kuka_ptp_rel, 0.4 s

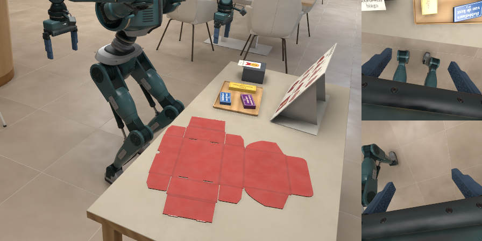R joints 115 20 72 109 -115 -90 -134, 109 -584 259, 0 0 -100, 0 -100 0, 110. L joints 104 18 -88 84 -78 97 -114, 478 44 237, 0 0 -100, 0 -100 0, 110. Torso joints 335. Base. Camera 1091 -1448 746, -40 75 -52, 86 50 7

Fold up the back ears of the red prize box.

R: PTP_REL {A1 0.02, A2 -0.02, A3 -0.04, A4 0.05, A5 -0.02, A6 0.00, A7 -0.04}
L: PTP_REL {A1 0.01, A2 0.05, A3 0.01, A4 0.07, A5 0.01, A6 -0.01, A7 0.02}
SET_base({forward 28.7, left -57.4, turn_left 0.52})
